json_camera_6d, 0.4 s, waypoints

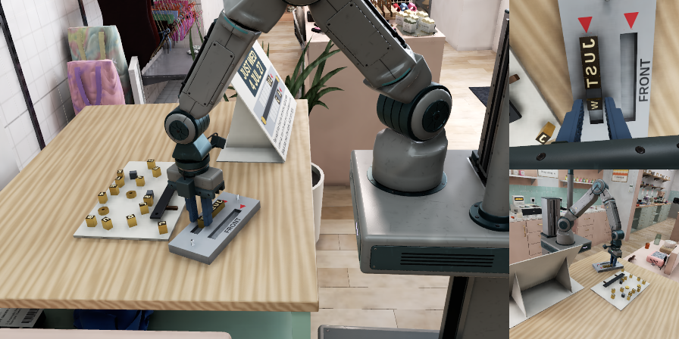R -116 103 1026, 6 87 49, 88 19 -44, 26. Base. Camera 629, -6 -87 -49
{"arm": {"position": [-0.116, 0.103, 1.026], "rotation": [0.470, -0.458, 0.754, 0.881, 0.185, -0.436], "gripper": 0.026}, "base": [0.000, 0.000, 0.000]}

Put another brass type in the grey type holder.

{"arm": {"position": [-0.136, 0.067, 1.041], "rotation": [0.274, -0.487, 0.829, 0.960, 0.085, -0.267], "gripper": 0.026}, "base": [0.000, 0.000, 0.000]}
